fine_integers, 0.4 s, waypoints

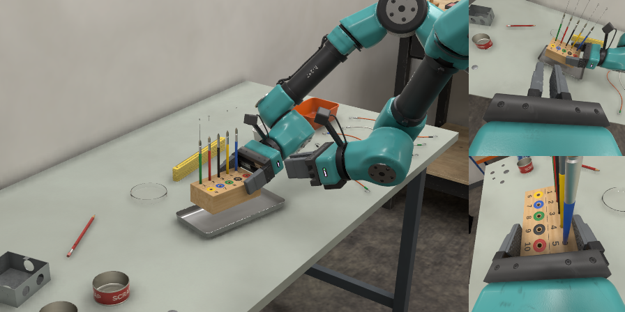R 750 -107 88, 58 74 -33, 78 -62 0, 80. L 604 72 217, 89 -32 -32, -33 -94 1, 15. Camera 492 1347 826, 16 -89 -42, -98 -18 1
74986,-10670,8770,-19991,-9638,-14120,7995,60419,7199,21683,23646,-3959,16970,1486

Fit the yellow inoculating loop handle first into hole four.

75075,-10849,7302,-20074,-9544,-14180,7005,60413,7196,21689,23644,-3962,16975,1486
